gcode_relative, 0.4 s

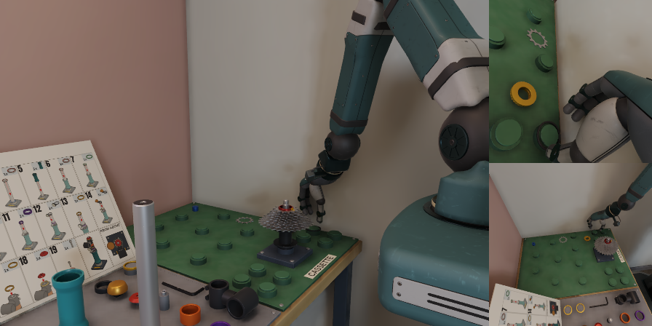R 458 -290 55, -3 -8 -100, 86 -52 1, 45, tips 15 17 124, 21 77 126, 4 77 125. Base. Camera 4 632 405, 58 -79 -20, -81 -59 -1

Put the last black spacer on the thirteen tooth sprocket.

G91 G1 X0.7 Y-0.2 Z-11.2 A-0.7 B0.6 C0.6 S45.7
